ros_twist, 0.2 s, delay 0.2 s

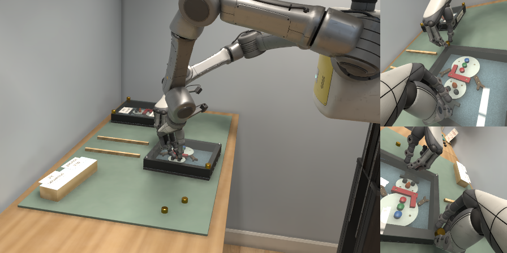R 625 -246 73, 0 0 -100, 49 87 0, 12, tips 16 35 135, 26 62 136, 7 63 136, -11 46 60. L 543 -49 70, -25 -4 -97, -71 69 15, 5, tips 17 -40 135, 26 -61 135, 7 -60 135, -11 -43 71. Base. Camera 353 1172 635, 12 -93 -35, -99 -15 6

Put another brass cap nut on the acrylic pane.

right_twist: {linear: {x: 0.004, y: 0.000, z: 0.023}, angular: {x: 0.02, y: -0.01, z: 2.13}}
right_gripper: {position: 0.017}
right_thumb: {thumb_x: -0.001, thumb_y: -0.017, thumb_z: 0.000}
right_index: {index_x: 0.001, index_y: 0.016, index_z: 0.002}
right_middle: {middle_x: -0.001, middle_y: 0.011, middle_z: -0.001}
right_ring: {ring_x: 0.000, ring_y: 0.000, ring_z: 0.000}
left_twist: {linear: {x: 0.002, y: -0.001, z: 0.000}, angular: {x: 0.00, y: 0.00, z: 0.00}}
left_gripper: {position: 0.015}
left_thumb: {thumb_x: 0.000, thumb_y: 0.000, thumb_z: 0.000}
left_index: {index_x: 0.000, index_y: 0.000, index_z: 0.000}
left_middle: {middle_x: 0.000, middle_y: 0.000, middle_z: 0.000}
left_ring: {ring_x: 0.000, ring_y: 0.000, ring_z: 0.000}
cmd_vel: {linear: {x: 0.000, y: 0.000}, angular: {z: 0.00}}
